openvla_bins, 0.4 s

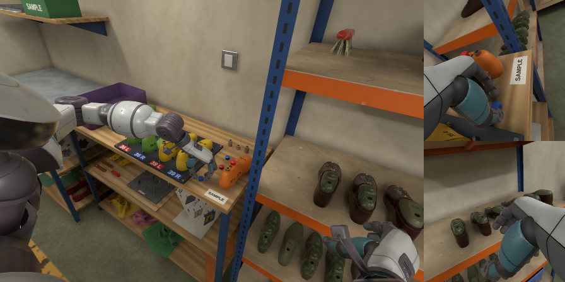R 308 211 477, -1 20 98, 97 -23 5, 80, tips 21 8 153, 30 108 155, 6 108 154. L -46 146 909, -4 82 57, -100 -3 -2, 27, tips 22 -34 153, 30 -81 155, 6 -81 155. Base. Camera 1514, 4 -82 -57

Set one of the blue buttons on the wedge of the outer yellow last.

128 128 128 128 128 128 171 128 128 128 128 128 128 128 128 128 128 131 130 128 128 128 50 128 127 128 128 130 128 128 130 128 128 128 128
